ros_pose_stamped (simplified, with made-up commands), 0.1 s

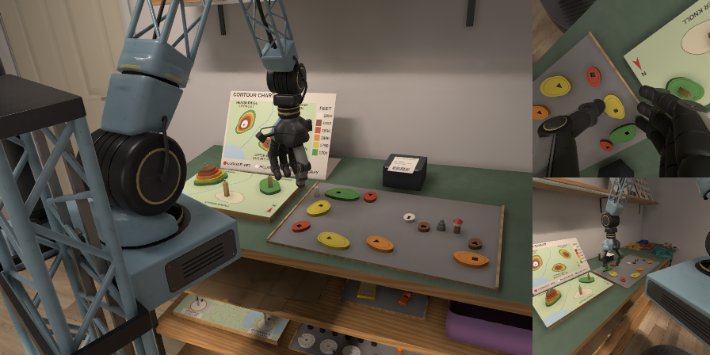R 584 150 137, 1 1 -100, 31 95 1, 54, tips 0 -40 176, 30 38 178, 0 38 178, -30 38 178. Base. Camera -219 -661 661, 59 69 -42, 73 -68 -9
pose: {position: {x: 0.5844, y: 0.1504, z: 0.1368}, orientation: {x: 0.159, y: 0.987, z: 0.003, w: 0.003}}
gripper: {position: 0.0541}
thumb: {thumb_x: 0.0000, thumb_y: -0.0396, thumb_z: 0.1757}
index: {index_x: 0.0303, index_y: 0.0376, index_z: 0.1780}
middle: {middle_x: 0.0000, middle_y: 0.0378, middle_z: 0.1781}
ring: {ring_x: -0.0303, ring_y: 0.0375, ring_z: 0.1782}
base: {forward: 0.0000, left: 0.0000, turn_left: 0.000}

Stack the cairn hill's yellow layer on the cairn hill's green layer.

pose: {position: {x: 0.5708, y: 0.1016, z: 0.1366}, orientation: {x: 0.332, y: 0.943, z: -0.002, w: 0.004}}
gripper: {position: 0.0548}
thumb: {thumb_x: 0.0000, thumb_y: -0.0397, thumb_z: 0.1757}
index: {index_x: 0.0303, index_y: 0.0374, index_z: 0.1781}
middle: {middle_x: 0.0000, middle_y: 0.0383, middle_z: 0.1780}
ring: {ring_x: -0.0303, ring_y: 0.0373, ring_z: 0.1782}
base: {forward: 0.0002, left: 0.0000, turn_left: 0.000}
